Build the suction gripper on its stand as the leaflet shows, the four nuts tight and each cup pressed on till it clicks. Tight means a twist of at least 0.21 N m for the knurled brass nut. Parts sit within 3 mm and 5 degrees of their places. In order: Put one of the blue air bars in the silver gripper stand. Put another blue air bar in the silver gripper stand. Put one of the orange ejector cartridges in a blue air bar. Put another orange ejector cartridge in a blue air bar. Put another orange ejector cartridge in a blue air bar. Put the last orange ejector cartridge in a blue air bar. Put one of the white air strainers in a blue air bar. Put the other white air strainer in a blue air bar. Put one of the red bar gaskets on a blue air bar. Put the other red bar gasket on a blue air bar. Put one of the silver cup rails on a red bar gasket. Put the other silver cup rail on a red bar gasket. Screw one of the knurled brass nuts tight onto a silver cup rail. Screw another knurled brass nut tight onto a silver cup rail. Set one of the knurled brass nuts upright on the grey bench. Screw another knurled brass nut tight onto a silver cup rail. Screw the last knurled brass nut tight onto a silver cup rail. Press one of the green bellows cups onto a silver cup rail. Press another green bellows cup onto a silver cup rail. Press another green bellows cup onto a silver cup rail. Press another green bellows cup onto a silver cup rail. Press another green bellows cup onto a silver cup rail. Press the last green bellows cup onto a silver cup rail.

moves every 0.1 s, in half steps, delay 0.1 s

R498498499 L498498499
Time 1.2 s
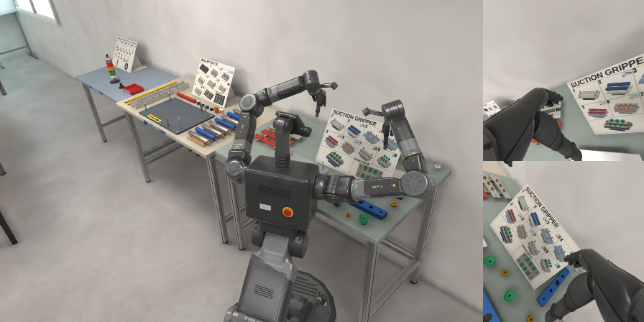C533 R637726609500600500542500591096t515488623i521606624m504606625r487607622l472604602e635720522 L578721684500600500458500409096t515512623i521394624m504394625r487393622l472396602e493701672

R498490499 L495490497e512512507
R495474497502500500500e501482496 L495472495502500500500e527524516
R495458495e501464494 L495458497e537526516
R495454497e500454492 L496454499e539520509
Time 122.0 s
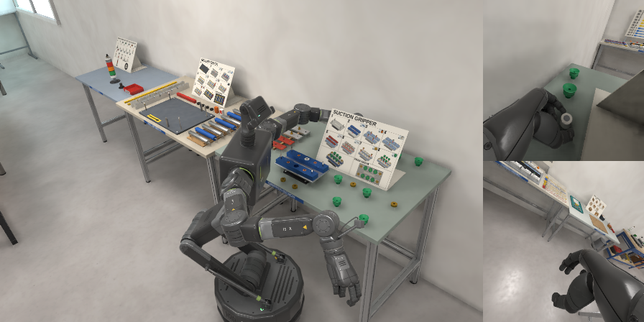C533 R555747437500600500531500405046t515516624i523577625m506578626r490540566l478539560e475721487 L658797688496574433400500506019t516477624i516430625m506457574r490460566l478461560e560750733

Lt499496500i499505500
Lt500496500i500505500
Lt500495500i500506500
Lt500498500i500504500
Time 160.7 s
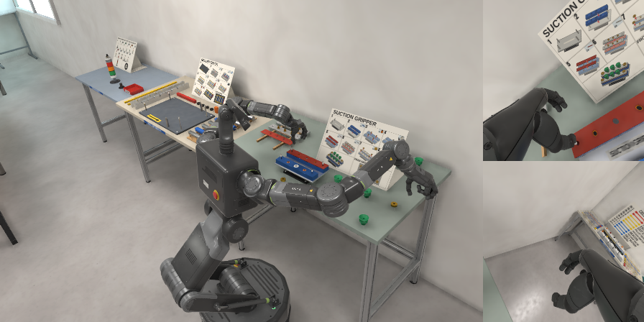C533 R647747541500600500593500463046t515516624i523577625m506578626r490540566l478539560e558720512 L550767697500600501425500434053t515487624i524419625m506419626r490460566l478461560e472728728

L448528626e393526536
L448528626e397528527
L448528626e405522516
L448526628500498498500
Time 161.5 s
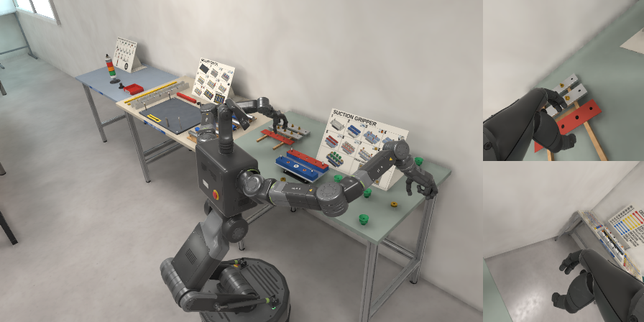C533 R647747541500600500593500462046t515516624i523577625m506578626r490540566l478539560e558720512 L529780749500600500425500434053t515487624i524419625m506419626r490460566l478461560e433738737

L475542559
L487544530
L494534508
L496520501
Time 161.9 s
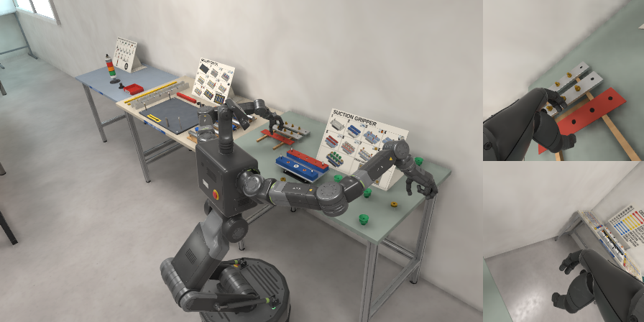C533 R647747541500600500593500463046t515516624i523577625m506578626r490540566l478539560e558720512 L525789760500600500425500434053t515487624i524419625m506419626r490460566l478461560e428741737

L498510499
L498506499
hold
L500500500
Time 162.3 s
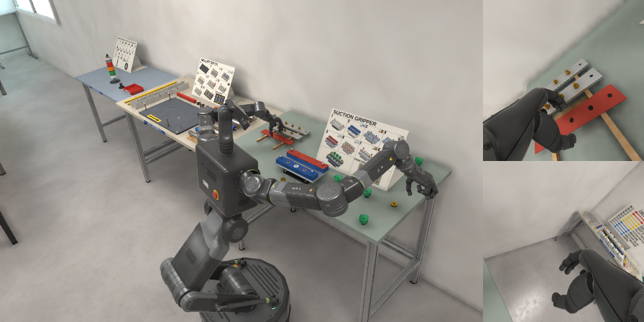C533 R647747541500600500593500462046t515516624i523577625m506578626r490540566l478539560e558720512 L525791760500600500425500434053t515487624i524419625m506419626r490460566l478461560e427742737

hold
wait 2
L500502498
L501506498
L501510498500502500500e504496501
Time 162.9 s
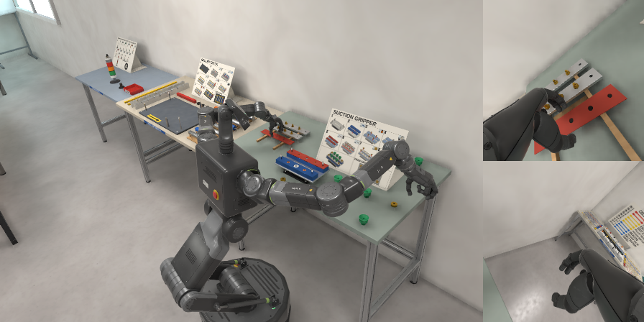C533 R647747541500600500593500462046t515516624i523577625m506578626r490540566l478539560e558720512 L525792760500600500425500434053t515487624i524419625m506419626r490460566l478461560e428742737

L500514500
L498516500
L496518499
L498512499
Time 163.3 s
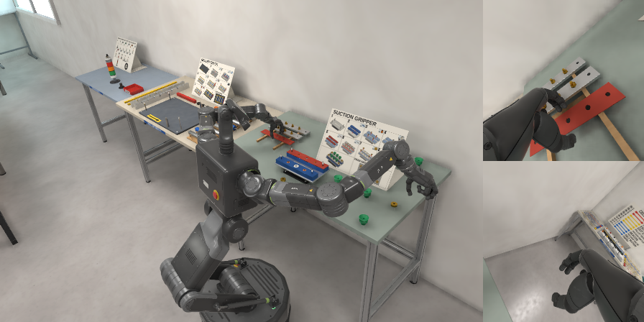C533 R647747541500600500593500462046t515516624i523577625m506578626r490540566l478539560e558720512 L526795759500600500425500434053t515487624i524419625m506419626r490460566l478461560e428742737

L498508500
hold
Lm500499500
hold
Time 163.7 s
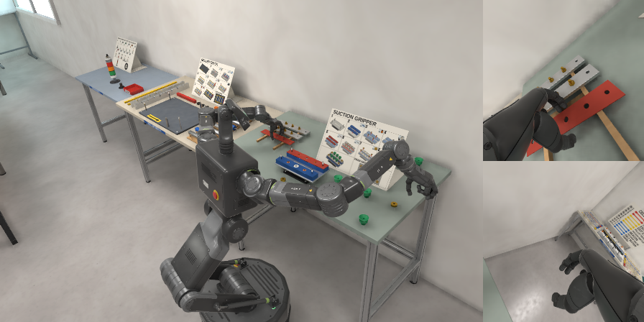C533 R647747541500600500593500462046t515516624i523577625m506578626r490540566l478539560e558720512 L526797759500600500425500434053t515487624i524419625m506420625r490460566l478461560e428743737

hold
L498502499498500500500t500495500i500505500m500505500
L498504499
L498502500t500495500i500505500m500505500
Lt500496500i500505500m500505500
Lt500496500i500505500m500505500
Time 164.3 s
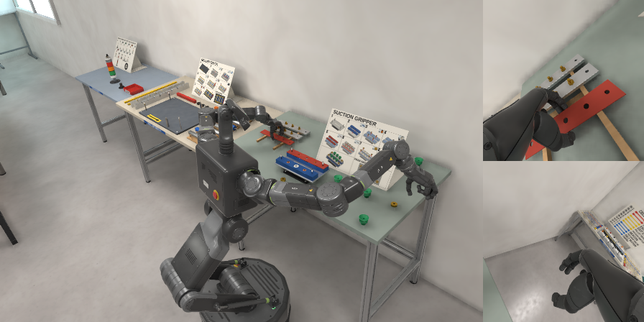C533 R647747541500600500593500462046t515516624i523577625m506578626r490540566l478539560e558720512 L526798759500600500425500434044t515483624i524424625m506425625r490460566l478461560e428743737

Lt500501500m500501500
Lt500497500i499500500m500501500
Lt500495499m500501499r500499498l501500498
Lt500493499i500501500m500502499r500500497
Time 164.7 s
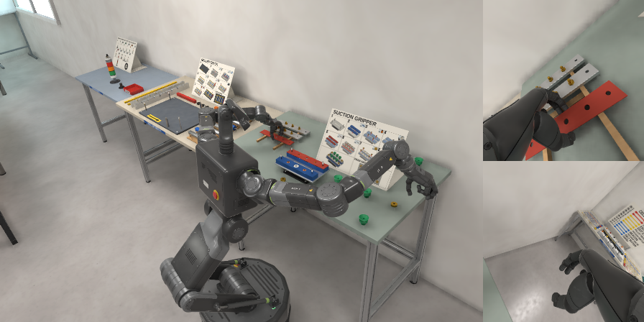C533 R647747541500600500593500462046t515516624i523577625m506578626r490540566l478539560e558720512 L526798759500600500425500434042t515484624i524427625m506427626r490460566l478461560e428743737

Ll501500497
L498494500t500496500m500503500r500500497
L498470499l500499498
L500440498
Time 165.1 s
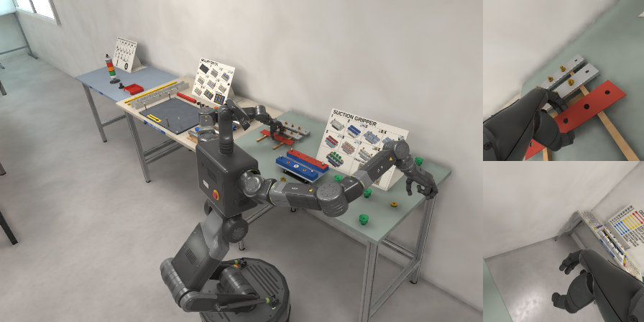C533 R647747541500600500593500462046t515516624i523577625m506578626r490540566l478539560e558720512 L526797759500600500425500434041t515482624i524426626m506426625r491460563l479461557e428743737

L500414490
L503402479
L505410453
L511426427e521474501
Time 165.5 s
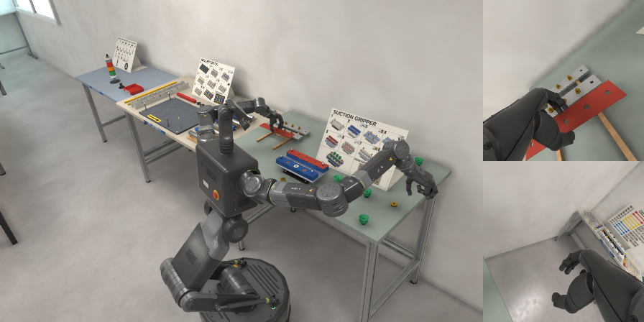C533 R647747541500600500593500462046t515516624i523577625m506578626r490540566l478539560e558720512 L526782758500600500425500434041t515482625i524426626m506427626r491460561l479460556e428739737

L515452408e523474501
L517472399
L518484393
L516492393
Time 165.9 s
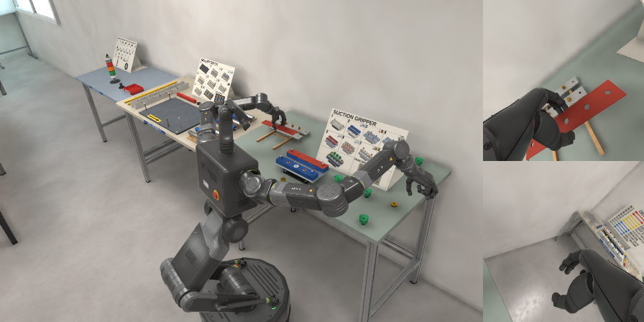C533 R647747541500600500593500463046t515516624i523577625m506578626r490540566l478539560e558720512 L529771740500600500425500434041t515482625i524426626m506427626r491460561l479460556e433734737

L518490393
L517490391
L518490393e566482492
L516490393e573478487
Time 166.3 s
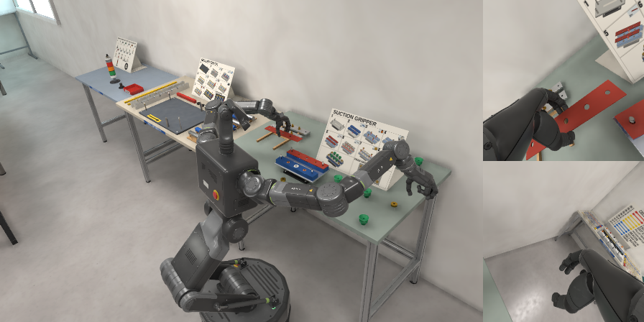C533 R647747541500600500593500462046t515516624i523577625m506578626r490540566l478539560e558720512 L533770718500600500425500434041t515482625i524426626m506427626r491460561l479460556e444733736

L516490393e580476481
L517490391498500500500e587480475
L516492393e589480468
L516492393e595478457
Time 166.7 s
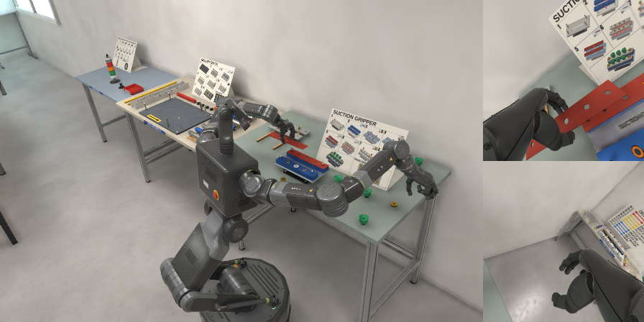C533 R647747541500600500593500462046t515516624i523577625m506578626r490540566l478539560e558720512 L537768695500600500425500434041t515482625i524426626m506427626r491460561l479460556e460728733

L516490393t501495500m500503499r499499499l500500499e593478451
L516492393e591476443
L515500400e580460438
L514510410e568464441
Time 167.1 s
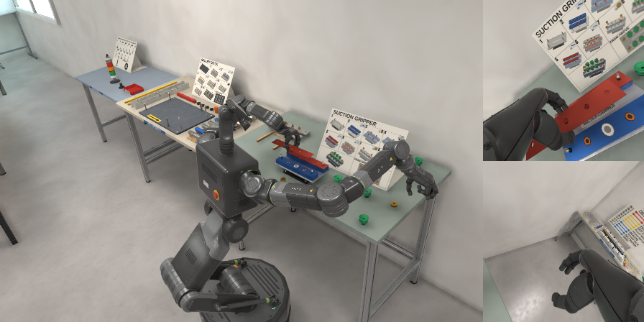C533 R648747541500600500593500462046t515516624i523577625m506578626r490540566l478539560e558720512 L541766673500600500425500434041t515482625i524426626m506427626r490459561l479460555e479724723

L508522438
L503532468
L498530490
L498520499
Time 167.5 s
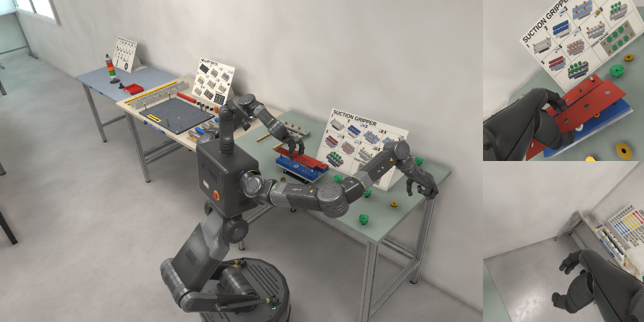C533 R648747541500600500593500462046t515516624i523577625m506578626r490540566l478539560e558720512 L543771659500600500425500434041t516482625i524426626m507427626r490459560l478460555e489720714

L498510500
L498506500
hold
hold
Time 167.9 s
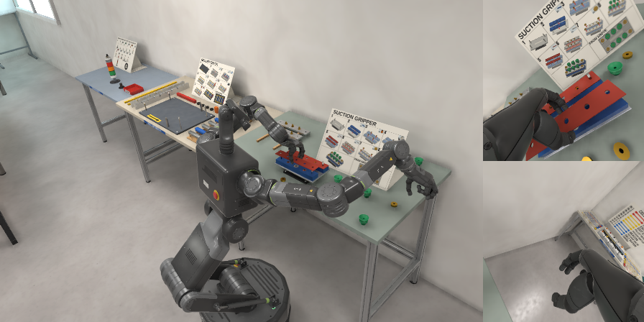C533 R647747541500600500593500463046t515516624i523577625m506578626r490540566l478539560e558720512 L544774659500600500425500434041t516482625i524426626m507427626r490459560l478460555e490722714

hold
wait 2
L496498501
L496500501500504500500
L497500503500506500500
